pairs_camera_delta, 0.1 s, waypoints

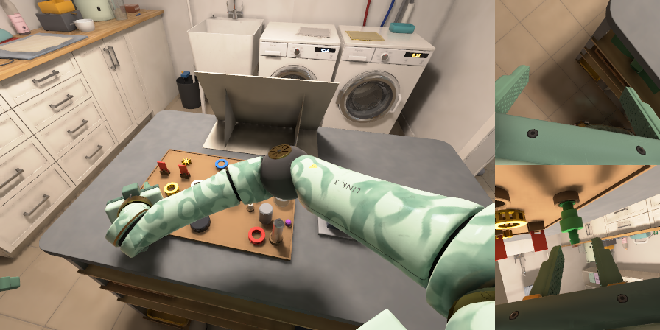R -289 65 580, -42 -25 87, -89 32 -33, 35. L -493 238 391, -18 38 91, 91 -29 30, 110. Base. Head -25 44. Camera 523, 0 -72 -70

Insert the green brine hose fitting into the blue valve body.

R: position x=+0 y=+17 z=+17 rotation rx=-0.4 ry=+0.1 rz=+0.3 | L: position x=-1 y=-1 z=+0 rotation rx=-0.6 ry=+0.4 rz=-0.4 | head pan=+0.2 tilt=+0.2
